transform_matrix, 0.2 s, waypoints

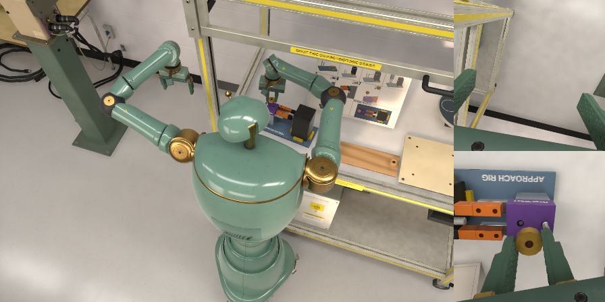R 490 23 165, 0 1 -100, -5 100 1, 26. L 351 397 289, 0 0 -100, 0 100 0, 110. Base. Camera -640 -198 1539, 50 21 -84, 28 -96 -7
right matrix: -0.999 -0.045 0.001 0.490 -0.045 0.999 0.006 0.023 -0.001 0.006 -1.000 0.165; gripper: 0.026
left matrix: -1.000 -0.001 0.000 0.351 -0.001 1.000 0.000 0.397 0.000 0.000 -1.000 0.289; gripper: 0.110
base: 0.000 0.000 0.000

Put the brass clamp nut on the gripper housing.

right matrix: -0.999 -0.044 0.000 0.490 -0.044 0.999 0.004 0.022 0.000 0.004 -1.000 0.164; gripper: 0.016
left matrix: -1.000 -0.001 0.000 0.351 -0.001 1.000 0.000 0.396 0.000 0.000 -1.000 0.289
